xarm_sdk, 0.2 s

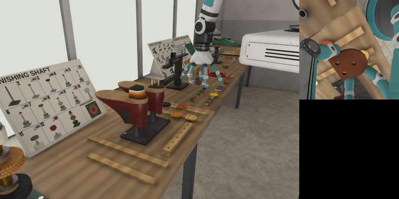R 466 -45 165, 1 0 -100, -38 93 -1, 55, tips 0 -36 146, 96 -31 142, 21 29 147, -20 28 146, -97 -32 141. Camera -109 771 464, 70 -61 -37, -66 -75 -1
arm.set_servo_cartesian([466.3, -44.9, 165.2, -179.7, 0.7, -157.8])
arm.set_gripper_position(293)
arm.move_thumb(0.0, -35.9, 146.4)
arm.move_index(96.0, -31.4, 141.8)
arm.move_middle(20.6, 28.9, 146.7)
arm.move_ring(-20.1, 27.9, 146.3)
arm.move_little(-96.9, -31.5, 141.1)

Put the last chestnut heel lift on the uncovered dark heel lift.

arm.set_servo_cartesian([468.4, -38.2, 213.4, -179.8, 0.2, -156.8])
arm.set_gripper_position(213)
arm.move_thumb(0.0, -26.2, 143.1)
arm.move_index(91.0, -30.1, 144.5)
arm.move_middle(17.2, 21.0, 144.4)
arm.move_ring(-17.9, 22.3, 144.8)
arm.move_little(-91.4, -30.0, 144.3)
